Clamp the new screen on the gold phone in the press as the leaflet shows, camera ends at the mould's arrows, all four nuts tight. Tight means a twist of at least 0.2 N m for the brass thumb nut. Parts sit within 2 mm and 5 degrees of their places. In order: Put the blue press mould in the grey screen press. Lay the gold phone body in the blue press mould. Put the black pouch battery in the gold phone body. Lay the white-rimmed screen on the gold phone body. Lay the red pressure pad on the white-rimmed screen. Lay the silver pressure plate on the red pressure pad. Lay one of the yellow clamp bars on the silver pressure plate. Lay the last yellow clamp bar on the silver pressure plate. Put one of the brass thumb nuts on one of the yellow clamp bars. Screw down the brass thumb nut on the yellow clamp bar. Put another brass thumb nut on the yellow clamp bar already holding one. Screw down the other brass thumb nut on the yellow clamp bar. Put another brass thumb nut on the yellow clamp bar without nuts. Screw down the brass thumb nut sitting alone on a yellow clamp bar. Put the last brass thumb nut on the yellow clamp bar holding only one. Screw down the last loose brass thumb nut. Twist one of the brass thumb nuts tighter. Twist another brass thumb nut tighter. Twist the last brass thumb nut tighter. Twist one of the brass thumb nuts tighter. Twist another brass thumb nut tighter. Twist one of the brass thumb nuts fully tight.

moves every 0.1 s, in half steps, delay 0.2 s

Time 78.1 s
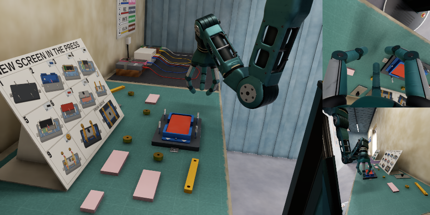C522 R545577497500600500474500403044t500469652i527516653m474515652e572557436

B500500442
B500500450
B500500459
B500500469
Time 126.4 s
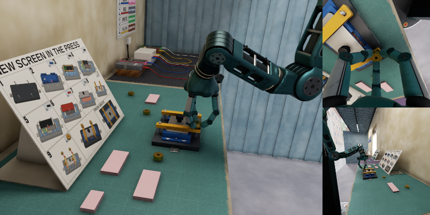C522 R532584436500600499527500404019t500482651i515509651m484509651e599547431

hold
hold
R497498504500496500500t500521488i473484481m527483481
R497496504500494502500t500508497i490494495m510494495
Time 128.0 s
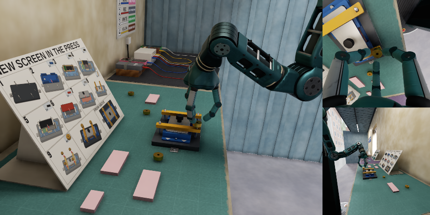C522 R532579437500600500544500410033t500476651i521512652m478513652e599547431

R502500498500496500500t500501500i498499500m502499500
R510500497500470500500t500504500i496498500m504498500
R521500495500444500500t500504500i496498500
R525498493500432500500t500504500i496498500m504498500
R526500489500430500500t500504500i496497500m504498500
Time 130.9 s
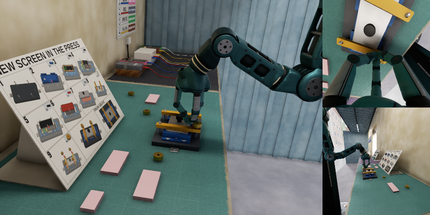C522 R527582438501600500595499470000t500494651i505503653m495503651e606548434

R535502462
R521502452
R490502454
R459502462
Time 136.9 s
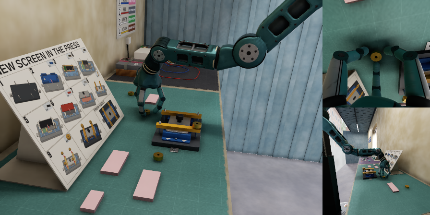C522 R493596485501600500565500424041t500471652i525515652m475514653e567532450

Rt500506500i495497500m505497500
R500502500t500511500i490494500m510494500
Rt500512500i490494500m511494500
Rt500512500i489494500m511494500
Rt500505497i493496496m508495495
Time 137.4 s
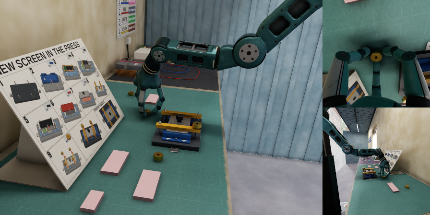C522 R493596485501600500565500424031t500477653i521512653m479512653e567532450

Rt500517489i478488484m523487483
Rt500526482i468482473m533481472
Rt500521488i475485482m527485481
Rm526485482
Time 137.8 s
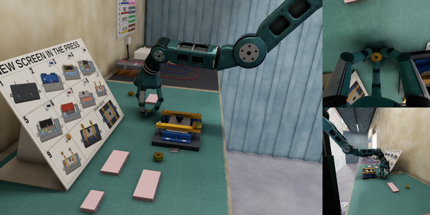C522 R493596485501600500565500424021t500481652i516509652m484509652e567532450

R500496500
R500484500
R500468498
R506452487500496500500
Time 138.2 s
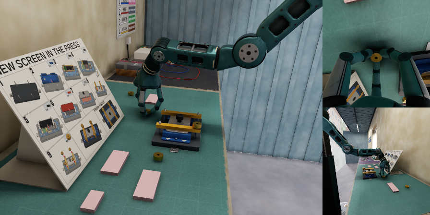C522 R493596485501600500565500424020t500482652i516509651m484509652e567532450

R511442467500488500500
R518450430500474500500t500522487i474485481m527484480
R524464396500462500500t500525485i471483478m531482477
R531476379500454500500t500527483i468481475m534480473
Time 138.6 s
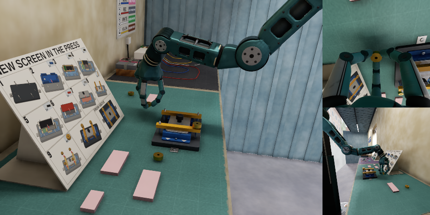C522 R494587482500600500568500427020t500482652i516509651m484509652e569534448

R531484379498454498500t500528482i466480473m535479471
R529488389498458498500
R523494404498464500500
R516504431498474500500
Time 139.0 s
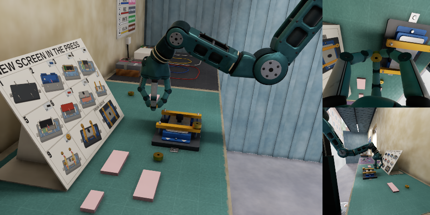C522 R500580457500600501587501451019t500482651i516509651m484509652e579541439

R510510459498484498500t500526484i469482476m533481474
R505508480498492498500t500523486i472483479m530482478
Rt500520489i476486484m526485482
hold
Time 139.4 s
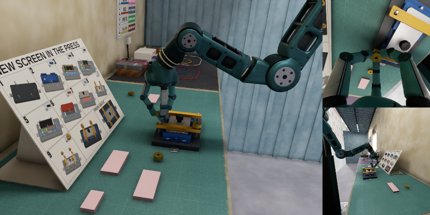C522 R504580443500600501595500469019t500482651i516509651m484509652e584543435

hold
R502502500
R502506500500500502500
R502508500
R500508500
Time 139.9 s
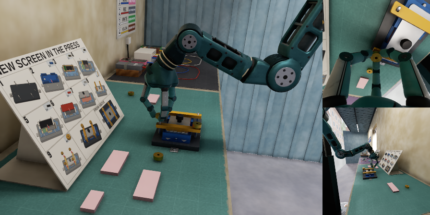C522 R505581441500600500596500471020t500482651i516509651m484509652e584543434

R500508500
R500508500500506500500
R502508500500538500500t500522488i474485482m527483481
R502506500500574498500t500524485i471483478m530482476
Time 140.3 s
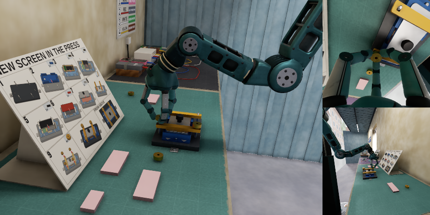C522 R505583441499600500596500471020t500482651i516509651m484509652e585543435

R500506500500590498500t500527483i468481475m533480473
R498506500500594500500t500528482i467480473m535479471
R498506500500594500500m534479472
R500506500500596498500m534479472
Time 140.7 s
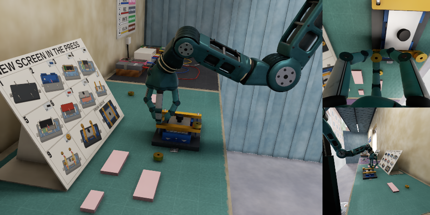C522 R505583441500600500573500432019t500482651i516509651m484509651e582542432

R500506500500596498500
R498504502502588498500
R497500504502554498500
R499498504
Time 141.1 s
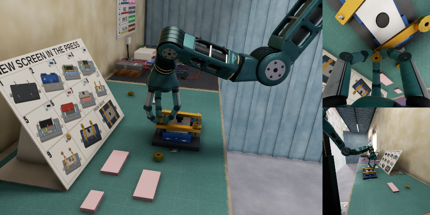C522 R505584441499600499511499401019t500483651i516509651m484509651e572537430

R499498504500504500500
hold
hold
R499496504500496500500t500521488i473484481m528483480
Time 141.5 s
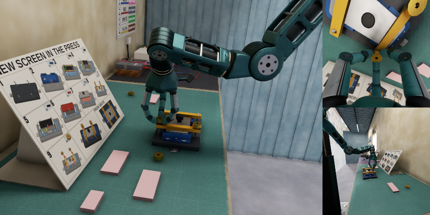C522 R505584441500600500487500401019t500483651i516509651m484509651e568534429

R497494506500494500500t500508497i490494495m510494495
R497494506500494500500t500499500i500500501m500500501
R499496504500492500500t500499500i501500500m499500500
R499496504500492502500t500498499i500500499m499501499
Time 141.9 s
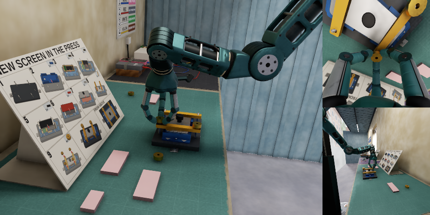C522 R505584441500600500489500401020t500483651i517510652m484509652e568534429

R499496504500492502500t500498500i500500499m499501499
R500490502500486500500t500495500i503501499m496502499
R500484500500478500500t500495501i503502499m495503500
R500482500500474500500t500496501i504502500m496502501
